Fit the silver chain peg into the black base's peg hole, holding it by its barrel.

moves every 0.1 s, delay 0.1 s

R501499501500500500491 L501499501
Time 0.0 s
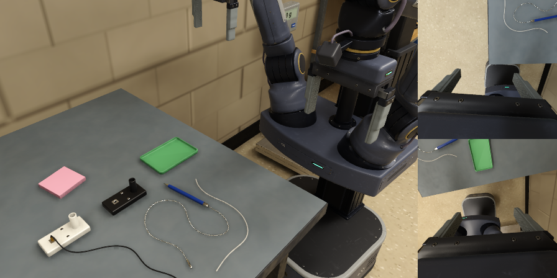C536 R504575461500600500436500577110e534547526 L557586376500600500436500577110e621549416

R501502494498505499500
R502505484494512498482
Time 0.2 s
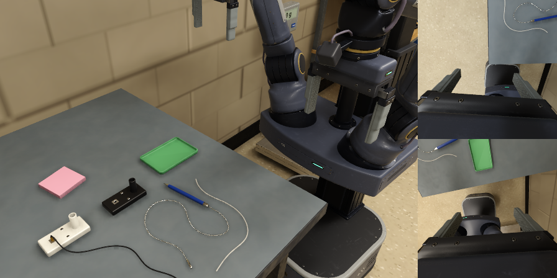C536 R504574461500600500436500577110e534547526 L557586376500600500436500577110e621549416

R502513472491518496500
R500521461489524494472
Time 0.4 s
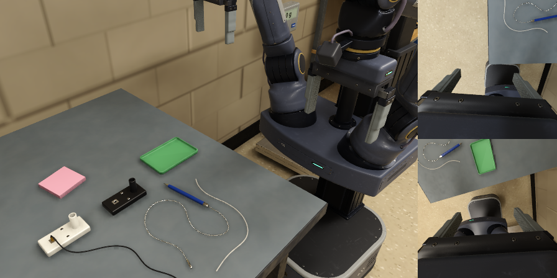C536 R505576456502600495445506584103e534547525 L557586376500600500436500577110e621549416

R498527453488526493500
R497528452489524492491
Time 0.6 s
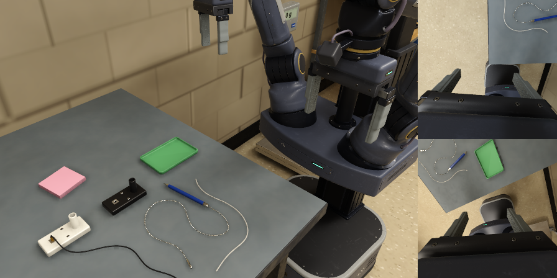C536 R504582446505599486463515591082e533548523 L557586376500600500436500577110e621549416

R496529452489524491500
R495529454490522491491
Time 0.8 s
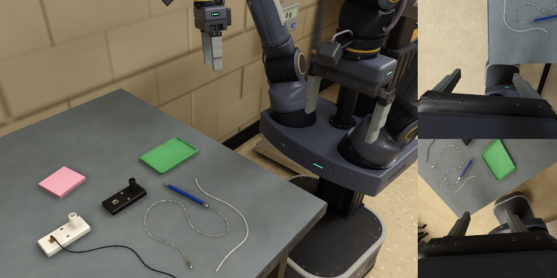C536 R503588435508597477481524595073e531549519 L557586376500600500436500577110e621549416

R495529454490521490500
R494528453490521489491
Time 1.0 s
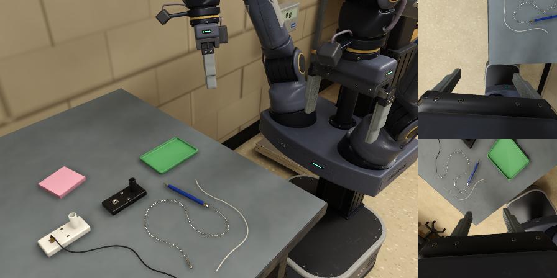C536 R502595425510595469498531595064e529550515 L557586376500600500436500577110e621549416

R493528453491521488500
R493528454491520488491
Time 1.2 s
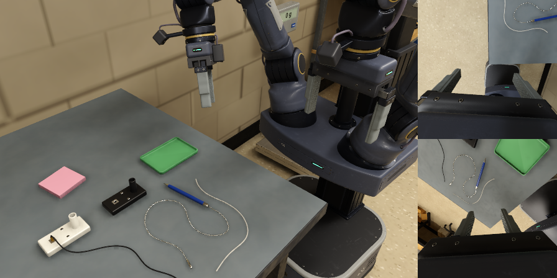C536 R501601415513591461517537591055e527552510 L557586376500600500436500577110e621549416

R493528454491519487500
R493528453492519486490
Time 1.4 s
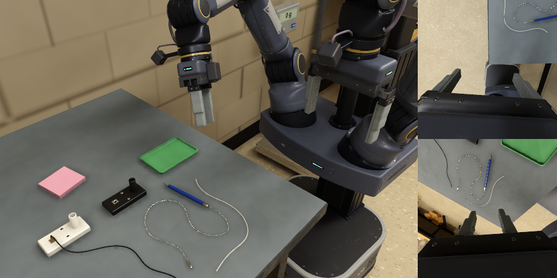C536 R499607405515587453533540585046e524555505 L557586376500600500436500577110e621549416

R493527454492519485500
R493527453492519484491
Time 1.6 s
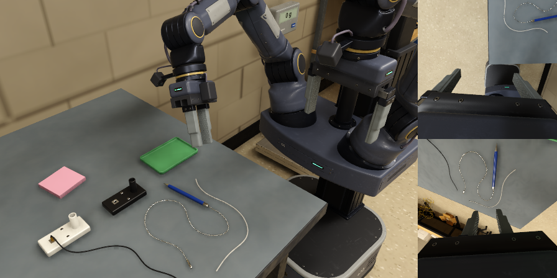C536 R498613394517583447549539578036e521559498 L557586376500600500436500577110e621549416

R492527453492518483500
R492526454492517482491
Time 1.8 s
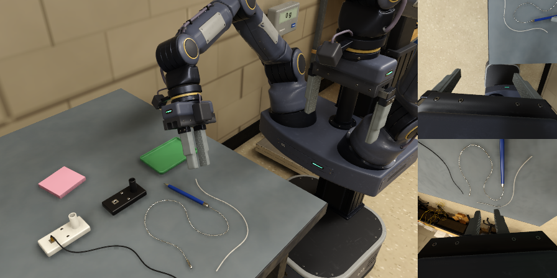C536 R496620384520578440564536568027e519565492 L557586376500600500436500577110e621549416

R492526454492518481500
R492526453492518479500
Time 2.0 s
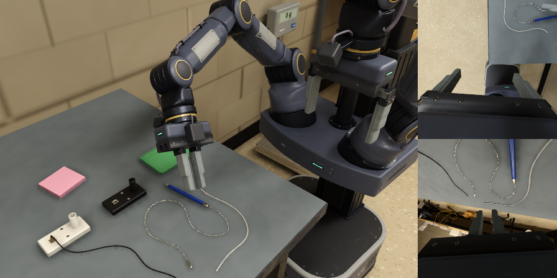C536 R495624377521573435574531560018e516572485 L557586376500600500436500577110e621549416

R494523455492516478500
R495520459493515478500
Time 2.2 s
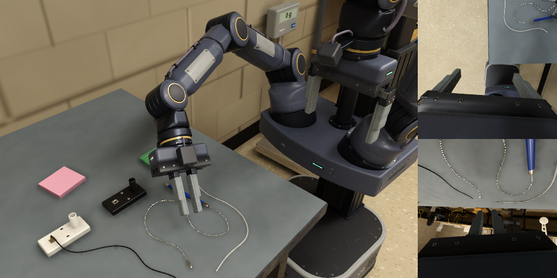C536 R493631364524564427588518545018e513581478 L557586376500600500436500577110e621549416

R496515469494512483500
R498511481496507489500
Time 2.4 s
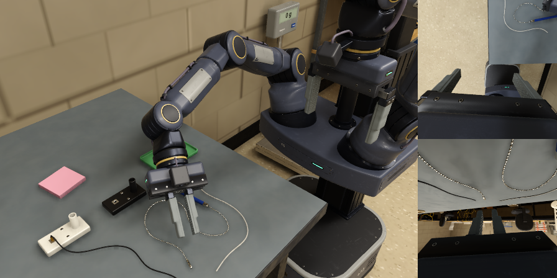C536 R492636355525557422594506534018e512590472 L557586376500600500436500577110e621549416

R499506492498503495500
R500504497
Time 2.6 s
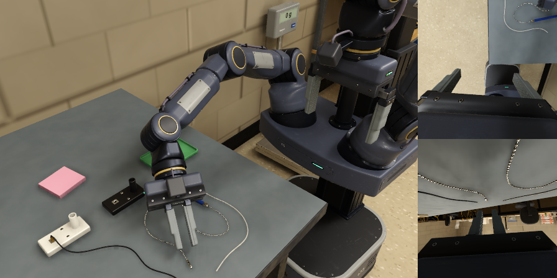C536 R491638352526554420595500531018e512596469 L557586376500600500436500577110e621549416

hold
hold
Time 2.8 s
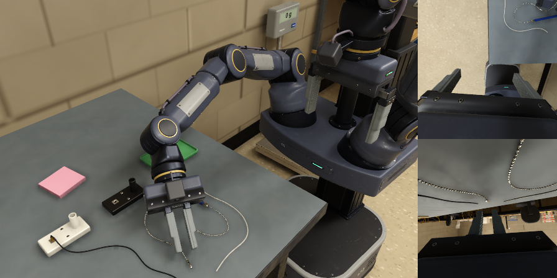C536 R491639351526553419595500530018e512598468 L557586376500600500436500577110e621549416

hold
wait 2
R501498502
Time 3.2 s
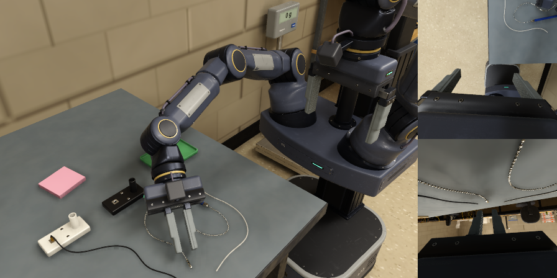C536 R491639351526553419595500530018e512598468 L557586376500600500436500577110e621549416

hold
hold
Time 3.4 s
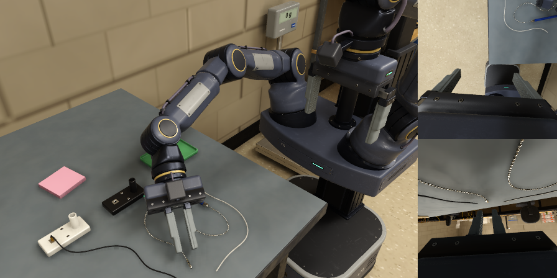C536 R491638351526553419595500530018e512598468 L557586376500600500436500577110e621549416

R501499502
hold
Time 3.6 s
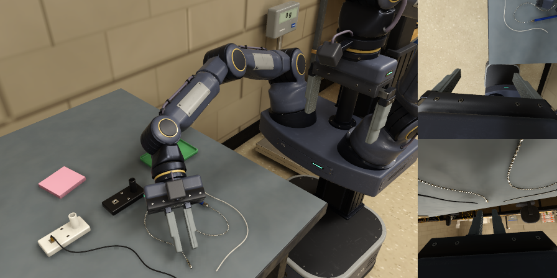C536 R491638351526553419595500530018e512598468 L557586376500600500436500577110e621549416

hold
R501504499
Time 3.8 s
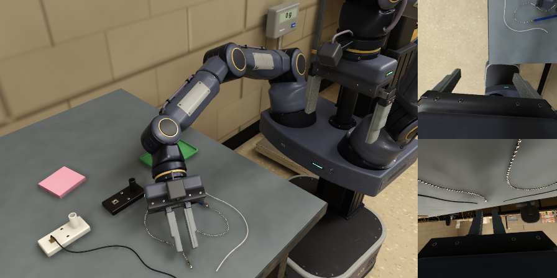C536 R492638351526553419595500530018e512597468 L557586376500600500436500577110e621549416

R501512496
R502515496
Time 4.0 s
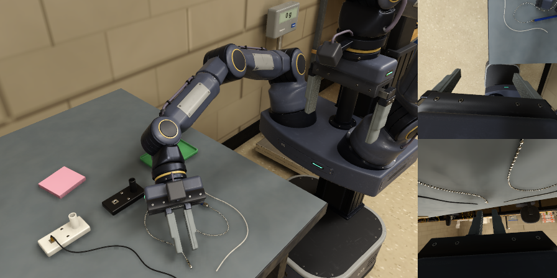C536 R492640351526553419595500530018e512598468 L557586376500600500436500577110e621549416

R501510498
R501505500
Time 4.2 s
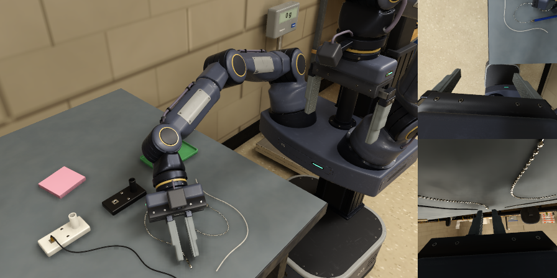C536 R492643350526553419595500530018e512601467 L557586376500600500436500577110e621549416

R501502501
hold
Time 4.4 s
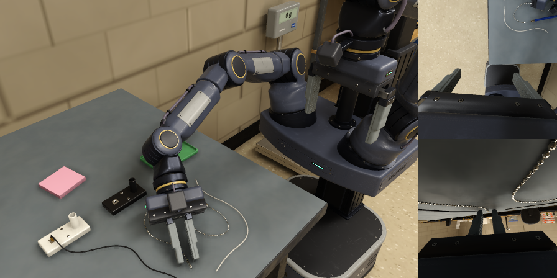C536 R492644350526553419595500530018e512602466 L557586376500600500436500577110e621549416

hold
R500499501500500500482
hold
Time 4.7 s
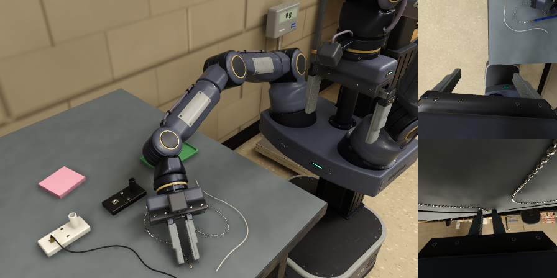C536 R492645350526553419595500530018e512602466 L557586376500600500436500577110e621549416

hold
hold
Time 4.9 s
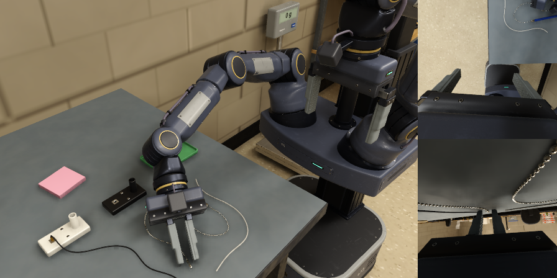C536 R492645349526553419595500530018e512602466 L557586376500600500436500577110e621549416

hold
hold
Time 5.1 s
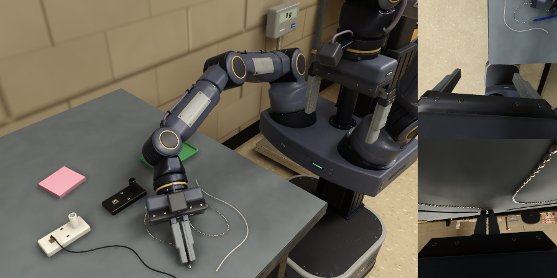C536 R492645349526553419595500530004e512602466 L557586376500600500436500577110e621549416

hold
hold
R498491505499499504500
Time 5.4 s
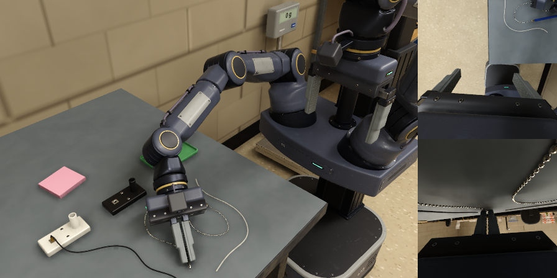C536 R492645349526553419595500530003e512602466 L557586376500600500436500577110e621549416

R495483510499497509500
R489479515500493519500
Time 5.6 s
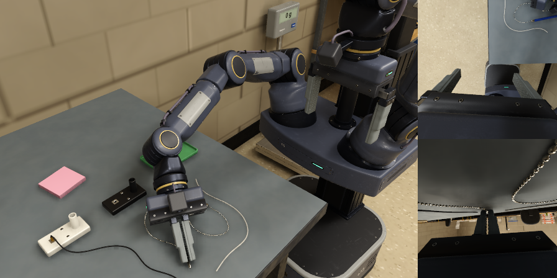C536 R492644350526553419595500531003e512601467 L557586376500600500436500577110e621549416

R486483518502489528500
R482485520503487533500
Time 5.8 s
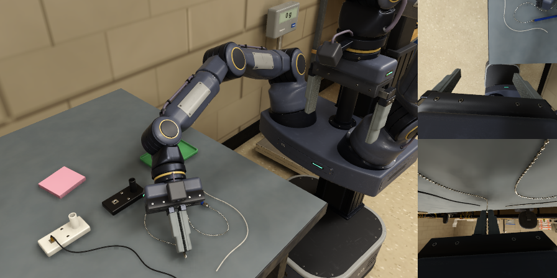C536 R489639353522556420593514535003e512596469 L557586376500600500436500577110e621549416

R481488521503486533500
R480491521504485532500
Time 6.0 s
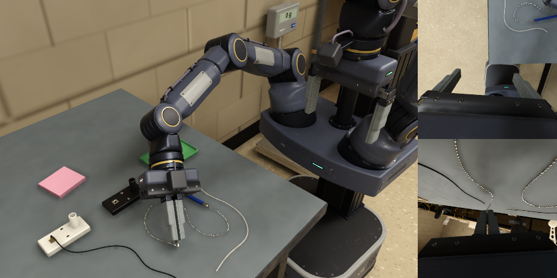C536 R486636357515562423583535544003e513590471 L557586376500600500436500577110e621549416

R479492521506483532500
R480493521507483530500
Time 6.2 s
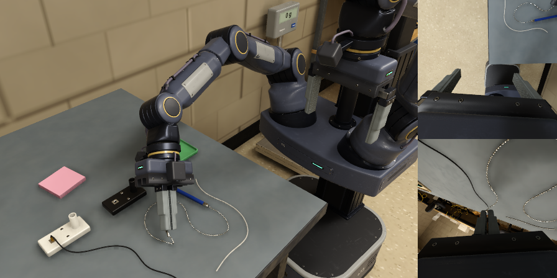C536 R481634361507567426566552554003e513586474 L557586376500600500436500577110e621549416

R480495521508483529500
R479496521509482529500
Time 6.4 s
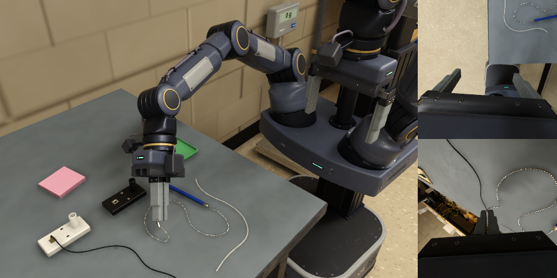C536 R476633366501572430545562564003e514584475 L557586376500600500436500577110e621549416

R479497521511481529500
R478497521512481528500
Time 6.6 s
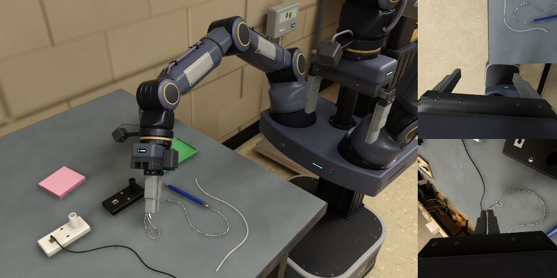C536 R472632370494576435522565573003e515582476 L557586376500600500436500577110e621549416

R479499520513480527500
R479501520514479526500
